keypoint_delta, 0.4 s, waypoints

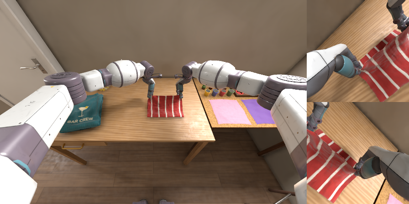R 222 661 645, 9 88 -46, -16 47 87, 0, tips 22 54 153, 32 67 156, 6 61 155. L -26 658 646, -8 89 -45, -16 -46 -87, 0, tips 18 -53 153, 30 -65 156, 5 -64 154. Base. Head 0 49. Camera 1545, 0 75 66, 100 0 0

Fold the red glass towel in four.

R499529521501495493502496492t503531485i496475489m501490494 L501529521498495493498496492t506470487i498524489m502508496 B500500500
